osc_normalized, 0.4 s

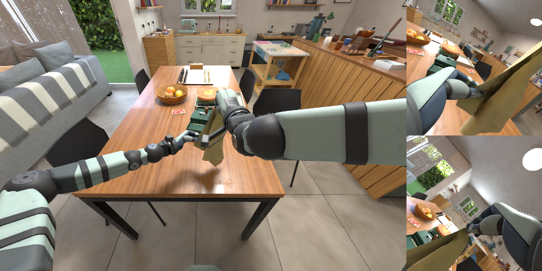R 538 -43 1102, 75 14 -65, 64 12 76, 0, tips 10 35 105, 15 40 105, 3 41 106, -11 39 102. L 579 4 920, -2 -98 -18, -100 2 0, 0, tips 13 -34 106, 18 -43 106, 5 -40 107, -11 -38 103. Base. Head 0 42. Camera 138 1 1340, 74 0 -67, 0 -100 0

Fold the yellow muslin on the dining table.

[0.002, 0.003, -0.005, 0.000, 0.016, -0.013, 1.00, 0.000, 0.000, 0.000, 0.000, 0.000, 0.000, 0.000, 0.000, 0.000, 0.000, 0.000, 0.000, 0.001, 0.033, 0.013, 0.027, -0.012, 0.000, 1.00, 0.000, 0.000, 0.000, 0.000, 0.000, 0.000, 0.000, 0.000, 0.000, 0.000, 0.000, 0.000, 0.000, 0.000, 0.000, 0.000, 0.000]
